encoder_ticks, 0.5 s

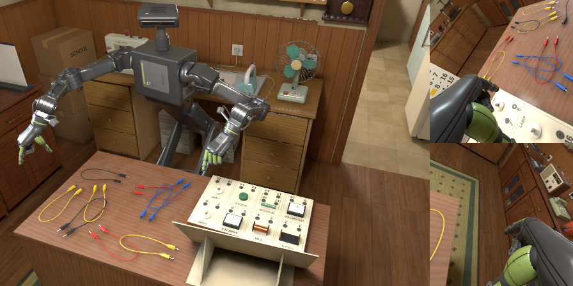R joints 85 19 -77 56 49 -75 56, 698 -168 948, 0 0 -100, 95 -30 0, 72, tips 15 -12 123, 15 105 124, 6 44 75, -10 40 66, -21 39 60. L joints -17 70 42 100 89 -82 -24, 382 500 970, 0 0 -100, -92 39 0, 72, tips 15 12 123, 15 -106 124, 6 -44 74, -10 -40 66, -22 -39 60. Torso joints 382. Base. Camera 1319 1020 1827, -71 -40 -58, -50 87 1
3013,2262,1167,2688,2610,1199,2687,72,15,-12,123,15,105,124,6,44,75,-10,40,66,-21,39,60,1855,2842,2524,3188,3066,1112,1774,72,15,12,123,15,-106,124,6,-44,74,-10,-40,66,-22,-39,60,382,0,0,2048

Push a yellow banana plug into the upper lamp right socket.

3012,2269,1167,2695,2610,1199,2688,72,15,-12,123,15,106,124,6,44,74,-10,41,66,-21,39,60,1854,2840,2529,3197,3064,1109,1782,72,15,12,123,15,-106,124,6,-43,75,-10,-40,66,-21,-39,60,382,-1,109,2146
